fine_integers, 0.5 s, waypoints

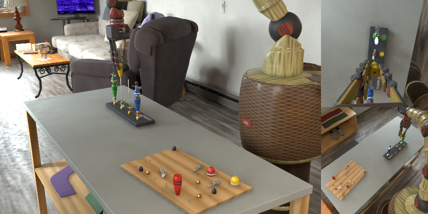R 603 -428 231, 0 0 -100, -97 -24 0, 22. Base. Camera 1149 1339 628, -37 -88 -31, -92 39 -3
60312,-42764,23062,-24695,19414,79,2225,0,0,0

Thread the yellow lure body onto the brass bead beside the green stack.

60320,-42723,16751,-24723,19437,46,0,-4,-3,-1
